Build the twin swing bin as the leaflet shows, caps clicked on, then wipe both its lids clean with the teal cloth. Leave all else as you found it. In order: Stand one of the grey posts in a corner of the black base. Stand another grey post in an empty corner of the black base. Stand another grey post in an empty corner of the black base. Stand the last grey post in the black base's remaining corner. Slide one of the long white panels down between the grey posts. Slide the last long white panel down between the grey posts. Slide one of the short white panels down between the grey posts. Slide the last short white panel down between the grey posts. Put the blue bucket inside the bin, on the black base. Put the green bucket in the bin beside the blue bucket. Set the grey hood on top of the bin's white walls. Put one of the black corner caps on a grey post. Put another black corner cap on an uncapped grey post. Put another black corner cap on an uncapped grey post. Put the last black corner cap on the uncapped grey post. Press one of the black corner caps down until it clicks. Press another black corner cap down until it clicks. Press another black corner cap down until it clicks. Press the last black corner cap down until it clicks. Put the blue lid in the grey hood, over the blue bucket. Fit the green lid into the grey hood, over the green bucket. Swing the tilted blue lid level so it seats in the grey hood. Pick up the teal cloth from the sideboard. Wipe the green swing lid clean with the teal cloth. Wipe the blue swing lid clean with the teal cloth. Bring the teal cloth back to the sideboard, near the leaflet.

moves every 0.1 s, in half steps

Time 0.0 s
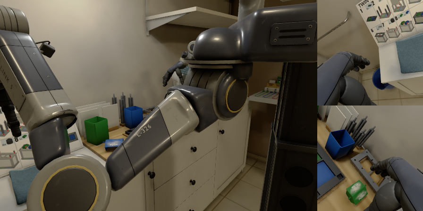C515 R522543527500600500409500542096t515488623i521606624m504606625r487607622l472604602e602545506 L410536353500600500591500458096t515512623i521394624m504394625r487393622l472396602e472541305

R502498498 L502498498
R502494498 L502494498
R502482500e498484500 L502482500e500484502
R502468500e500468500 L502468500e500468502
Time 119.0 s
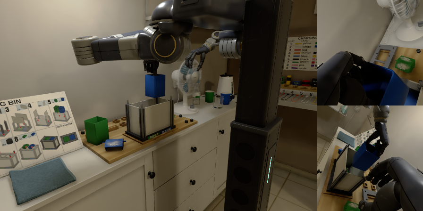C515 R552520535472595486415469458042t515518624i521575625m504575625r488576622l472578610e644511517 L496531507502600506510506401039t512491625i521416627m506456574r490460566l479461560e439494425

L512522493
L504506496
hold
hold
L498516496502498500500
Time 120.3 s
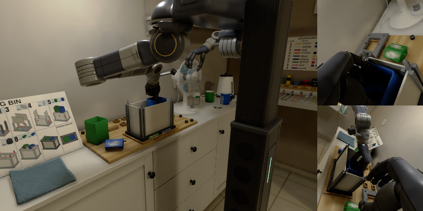C515 R552520535472595486415469458042t515518624i521575625m504575625r488576622l472578610e644511516 L496562507503600507511506401039t512491625i521416627m506456574r490460566l479461560e441514421

L500560496e509534489
L500540496
L500526496
L502516498
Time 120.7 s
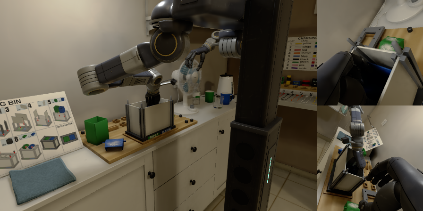C515 R552520535472595486415469458042t515518624i521575625m504575625r488576622l472578610e644511516 L496575507503600507511507401039t512491625i521416627m506456574r490460566l479461560e443520419

L500512498
hold
hold
hold
Lt504502499i495502498
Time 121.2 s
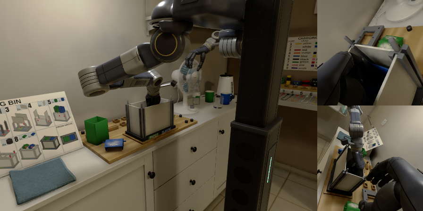C515 R552520535472595486415469458042t515518624i521575625m504575625r488576622l472578610e644511516 L496576507503600507511507401040t511491625i521416627m506456574r490460566l479461560e443521419

Lt503498499i494505498
Lt503498499i495507499
Lt503495500
Lt502497500i499501500
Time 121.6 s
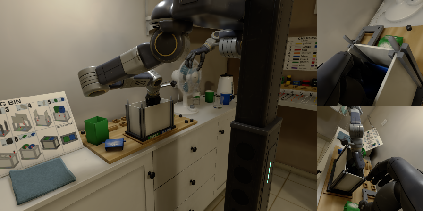C515 R552520535472595486415469458042t515518624i521575625m504575625r488576622l472578610e644511516 L496576507503600507511506401033t514487624i515423626m506456574r490460566l479461560e443521419

L500496498t502485498i501516497m500500499r500500499l500500499
L502480498t503470493i504532491m500500497r500500497l500500497
L502458498t504459486i506540484l501500497
L500430496t499507501i498488502m500500501r500500501l500500501e487458511
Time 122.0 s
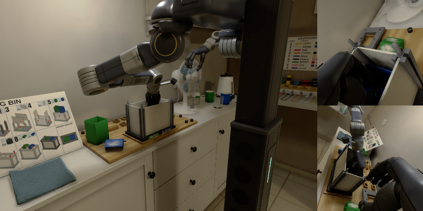C515 R552520535472595486415469458042t515518624i521575625m504575625r488576622l472578610e644511516 L496573507503600507511507401001t516467621i517445621m506456572r490460564l479461558e443519420

L496408494i497475507l500500502e483442511
L481404489e480440493
L463414480500498500500m500500501e480444473
L438440468500496500500t500503501
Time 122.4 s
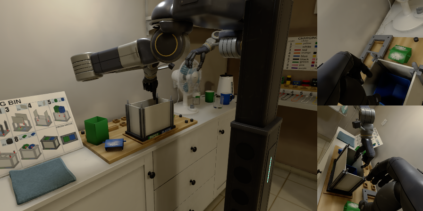C515 R552520535472595486415469458042t515518624i521575625m504575625r488576622l472578610e644511517 L492552505503600507512507401023t515480624i515426625m506456574r490460566l478461559e438507418

L419464459498494500500
L409480456498494500500
L407488456500494500500e494484406
L407494456500494502500
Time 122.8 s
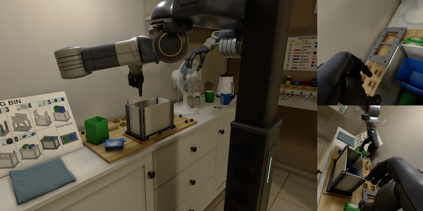C515 R552520535472595486415469458042t515518624i521575625m504575625r488576622l472578610e644511516 L475547498503600507516506401025t515481625i515426625m506456574r490460566l478461559e436503399

L407496454498494502500
L407500456498492500500
L407506456500492500500e515500431
L409518456500494500500e518506439
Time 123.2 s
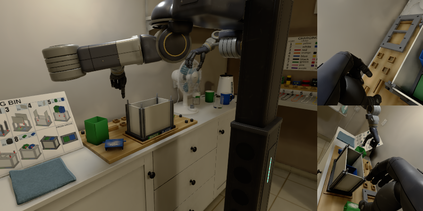C515 R552520535472595486415469458042t515518624i521575625m504575625r488576622l472578610e644511517 L455547488502600506521506402025t515481625i515426625m506456574r490460566l478461559e438502381

L411528458500494502500e519512449
L417542461500492502500e517518461
L421550463498492500500
L423552463498494500500
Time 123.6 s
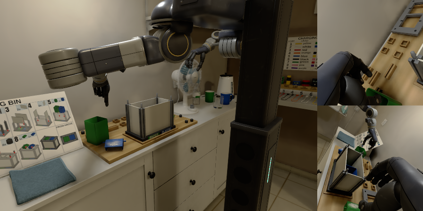C515 R552520535472595486415469458042t515518624i521575625m504575625r488576622l472578610e644511517 L433556478501600506527505404025t515481625i515426625m506456574r490460566l478461559e442506372

L430552465500494502500
L450546475
L473534486
L489516493500498500500
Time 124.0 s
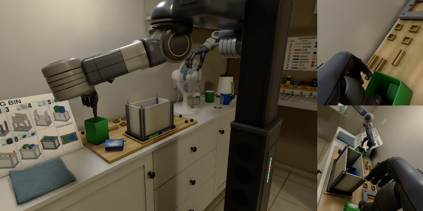C515 R552520535472595486415469458042t515518624i521575625m504575625r488576622l472578610e644511517 L422566473501600506529505404025t515481625i515426625m506456574r490460566l478461559e445512369

hold
hold
hold
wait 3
L502500500
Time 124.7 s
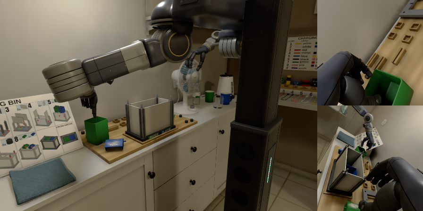C515 R552520535472595486415469458042t515518624i521575625m504575625r488576622l472578610e644511517 L422567473501600506530505405025t515481625i515426625m506456574r490460566l478461559e445512369

hold
hold
hold
L502512498e500500500
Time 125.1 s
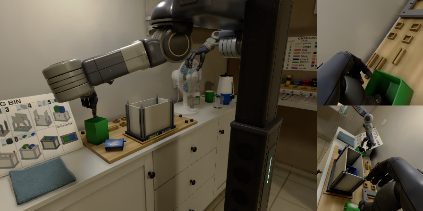C515 R552520535472595486415469458042t515518624i521575625m504575625r488576622l472578610e644511517 L422567473501600506530505405025t515481625i515426625m506456574r490460566l478461559e445512369

L502526498
L502540498
L502548498
L500542498
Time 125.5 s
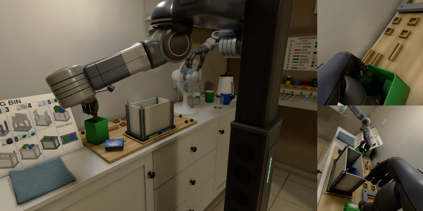C515 R552520535472595486415469458042t515518624i521575625m504575625r488576622l472578610e644511517 L422576473501600506530505405025t515481625i515426625m506456574r490460566l478461559e447516369

L500528498
L502514498
L502504498
hold
hold
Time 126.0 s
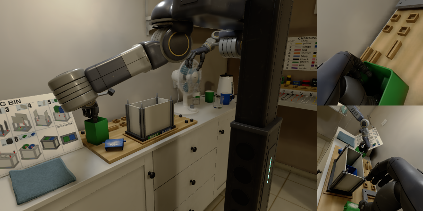C515 R552520535472595486415469458042t515518624i521575625m504575625r488576622l472578610e644511517 L422579473501600506530505405025t515481625i515426625m506456574r490460566l478461559e447519370

Lt498516499i506485500
Lt498516500i505482501
Li504484500
Lt498514499i504483499
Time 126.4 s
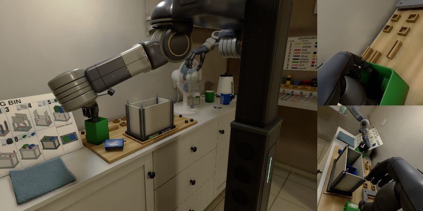C515 R552520535472595486415469458042t515518624i521575625m504575625r488576622l472578610e644511517 L422579473501600506530505405039t513490625i520416627m506456574r490460566l478461559e447519370

Lt498517498i505483498
Lt498518497i505483497
Lt498519496i504482497
Li501482497
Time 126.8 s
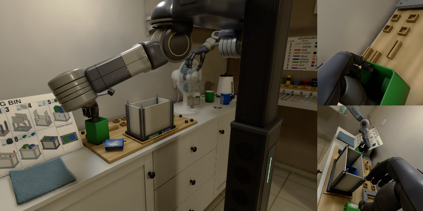C515 R552520535472595486415469458042t515518624i521575625m504575625r488576622l472578610e644511517 L422579473501600506530505405038t513489625i523416627m506456574r490460566l478461559e447519370

Lt497517497i499482497
hold
hold
L500478498e492482501
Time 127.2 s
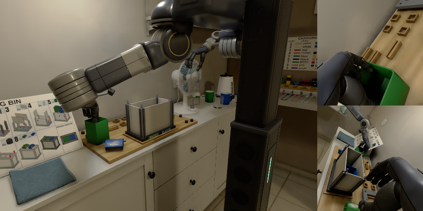C515 R552520535472595486415469458042t515518624i521575625m504575625r488576622l472578610e644511517 L422579473501600506530505405038t513490625i521416627m506456574r490460566l478461559e447519370

L500454498
L500426498500502500500
L502406498500504500500
L502396498500504500500e486444497
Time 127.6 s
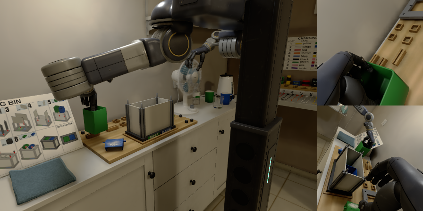C515 R552520535472595486415469458042t515518624i521575625m504575625r488576622l472578610e644511517 L422562473501600506528505404038t513490625i521416627m506456574r490460566l478461559e445511368

L502394498500504500500e486440501
L502394500500504500500e488446505
L502396500500504500500e490452507
L502396498500504500500e492446505
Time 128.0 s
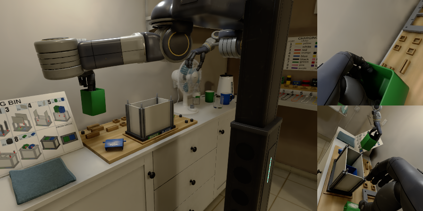C515 R552520535472595486415469458042t515518624i521575625m504575625r488576622l472578610e644511517 L422539473500600506525505403038t512490625i521416627m506456574r490460566l478461559e443499368

L500394498500504500500e493448509
Re498498502 L502394500500504498500e495450512
L510396501500504498500e495448514
L532408506500504500500e497452514
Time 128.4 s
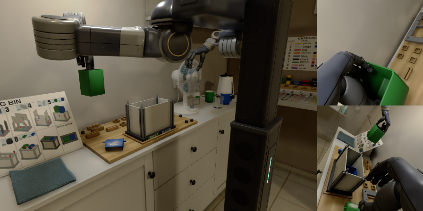C515 R552520535472595486415469458042t515518624i521575625m504575625r488576622l472578610e644511517 L422518473501600506523505403039t512490625i521416627m506456574r490460566l478461559e442487370

L555422514500506500500e497454518
L578452523500506500500
L594478526500504500500e490496527
L600492527502504500500e488504533
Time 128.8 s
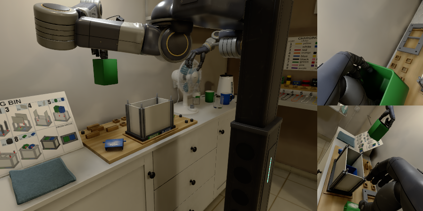C515 R552520535472595486415469458042t515518624i521575625m504575625r488576622l472578610e644511517 L441507479501600506519505402039t512490625i520416627m506456574r490460566l478461559e441481375

L600498527502504500500e485510543
L600498527500504500500e483504553
L602500527500504498500e482510563
L600504527500504500500e487500569
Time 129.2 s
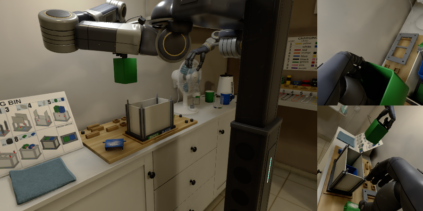C515 R552520535472595486415469458042t515518624i521575625m504575625r488576622l472578610e644511517 L463507485502600506516506401039t512490625i521416627m506456574r490460566l478461559e437482386

L596514528500504500500e492486567
L582540523500506500500
L563568516502506500500
L536586506502504500500
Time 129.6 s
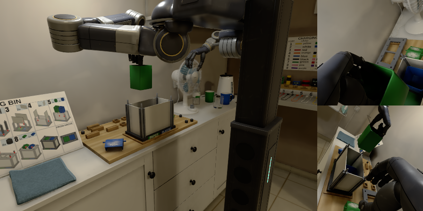C515 R552520535472595486415469458042t515518624i521575625m504575625r488576622l472578610e644511517 L479518491501600506512506401039t512490625i521416627m506456574r490460566l479461559e436482398

L514590499500504498500e496542502
L502574496500504498500
L500550496
L502526496
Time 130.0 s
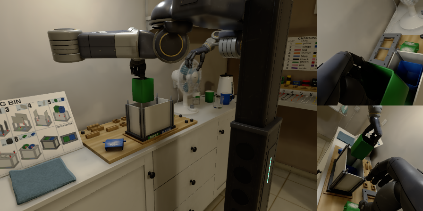C515 R552520535472595486415469458042t515518624i521575625m504575625r488576622l472578610e644511517 L480532491502600506510506401039t512490625i520416627m506456574r490460566l479461559e435490398

hold
hold
hold
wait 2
L498498498
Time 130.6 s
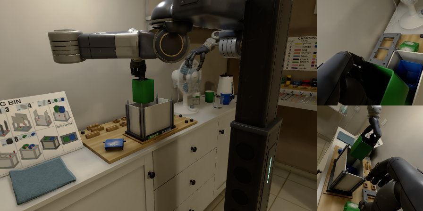C515 R552520535472595486415469458042t515518624i521575625m504575625r488576622l472578610e644511517 L480533491502600506510506401039t512490625i520416627m506456574r490460566l479461559e435491397

hold
L500498496
hold
hold
hold
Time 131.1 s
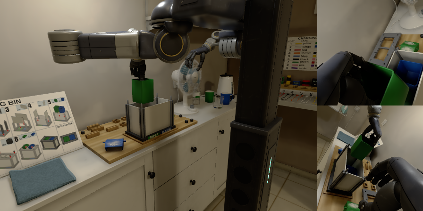C515 R552520535472595486415469458042t515518624i521575625m504575625r488576622l472578610e644511517 L479533490502600506510506401039t512490625i520416627m506456574r490460566l479461559e435491397

L500516498
L500536498502500498500
L500556498e501532492
L500572498
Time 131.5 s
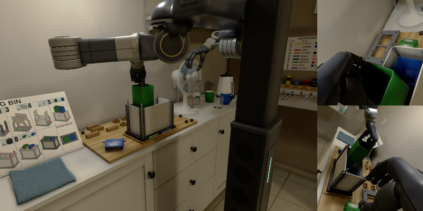C515 R552520535472595486415469458042t515518624i521575625m504575625r488576622l472578610e644511517 L479541491503600506510506401039t512490625i520416627m506456574r490460566l479461559e435496396

L500582498
L502586498
L502588498e512558493
L502586496e513552491
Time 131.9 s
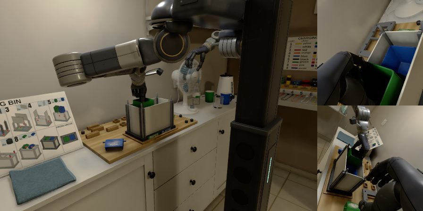C515 R552520535472595486415469458042t515518624i521575625m504575625r488576622l472578610e644511517 L479562491503600506510506401039t512490625i520416627m506456574r490460566l479461559e437508395

L500576496e514546493
L500560496e512538493
L500540498e508524495
L502524498
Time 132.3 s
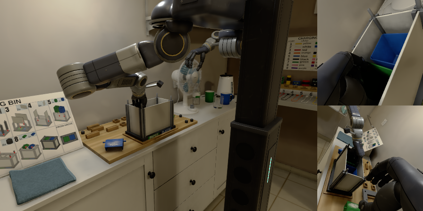C515 R552520535472595486415469458042t515518624i521575625m504575625r488576622l472578610e644511516 L479573491503600507510506401039t512490625i520416627m506456574r490460566l479461559e440517394

L502516498
L500518496
hold
hold
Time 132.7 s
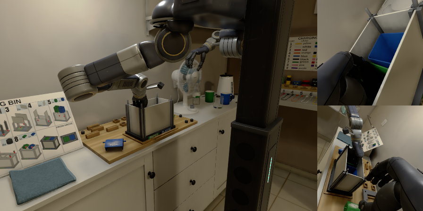C515 R553520534472595487415469458042t515518624i521575625m504575625r488576622l472578610e644511517 L480575491503600508510508401039t512490625i520416627m506456574r490460566l479461559e440518393

hold
L494496498
L494476498
L500442500
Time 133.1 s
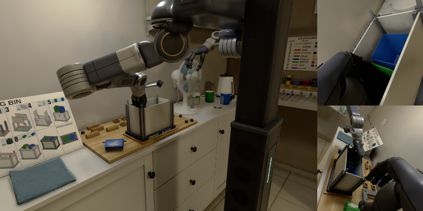C515 R552520535472595486415469458042t515518624i521575625m504575625r488576622l472578610e644511517 L479573491503600507511507401039t512490625i520416627m506456574r490460566l479461559e440517393

L502416498e481444509
L504408496e481436509
L504406496e487440511
L502408498e488440507
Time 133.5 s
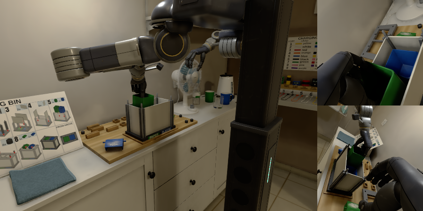C515 R552520535472595486415469458042t515518624i521575625m504575625r488576622l472578610e644511517 L479554491503600507511506401039t512490625i520416627m506456574r490460566l479461559e436504395

L500416498e492446505
L500436498e494460500
L500458498
L502478498
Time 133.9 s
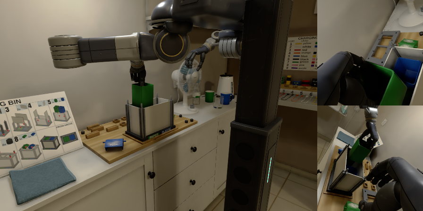C515 R552520535472595486415469458042t515518624i521575625m504575625r488576622l472578610e644511517 L479539491503600507510506401039t512490625i520416627m506456574r490460566l479461559e435495396

hold
hold
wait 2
L498516498498500494500
L498536498495502490500
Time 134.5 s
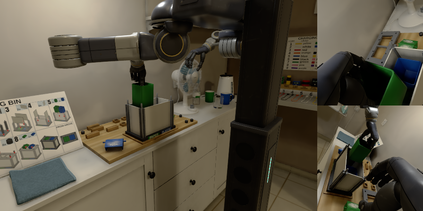C515 R552520535472595486415469458042t515518624i521575625m504575625r488576622l472578610e644511517 L479540491505600506511505401039t512490625i520416627m506456574r490460566l479461559e435496396

L500562498496502494500
L500584496e506544496
L500594496e510552495
L502594496e512554495
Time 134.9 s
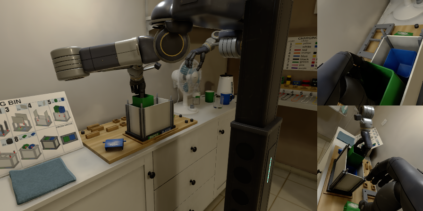C515 R552520535472595486415469458042t515518624i521575625m504575625r488576622l472578610e644511517 L479557491507600503510503401039t512490625i520416627m506456574r490460566l479461559e436506395

L502586498
L500572498
L500550496
L502530496
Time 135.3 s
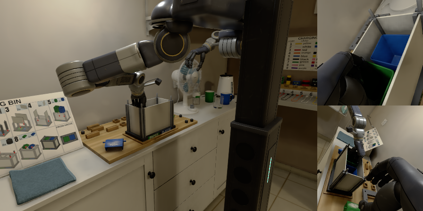C515 R552520535472595486415469458042t515518624i521575625m504575625r488576622l472578610e644511517 L479574491507600504510503401039t512490625i520416627m506456574r490460566l479461559e439516394

L502518498
L500514498
hold
hold
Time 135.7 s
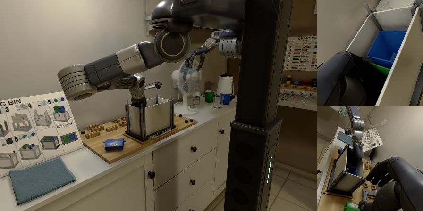C515 R552520535472595486415469458042t515518624i521575625m504575625r488576622l472578610e644511517 L479577491507600504510503401039t512490625i520416627m506456574r490460566l479461559e440518394

R488510505498512498500t500504500i500496500m500495500r500496500l500497500 Lt503506499i495496498
R475522510496524498500i500495500r500495500 Lt503497499i495504498
R467528512496532496500t500504500i500495500m500495500r500495500l500497500e505502492 Li496505498
R465530514498536496500t500501500i500499500m500499500r500497500l500496500e504498494 Lt502493500
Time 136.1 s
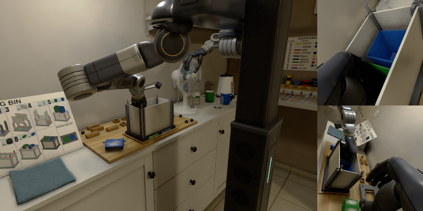C515 R548524537472595488409470472034t515522624i521571625m504571625r488572622l472575610e645512516 L480577490507600503509503400034t514487624i516420625m506456574r490460566l479461559e440518394

R463532514498538496500t501509498i500495499m500497499e504496496 L500500498t501497500i498505500
R463532514496538496500t500502500i500499500m500499500r500499500l500498500e502494500 L500496498t501496500i499504500
R463530514496538496500t500507498i500496499m500497499e498488506 L500480498t500497500
R463532514498538496500t500497500i500501500m500501500e497484510 L502460498t501486498i502514498m500500499r500500499l500500499
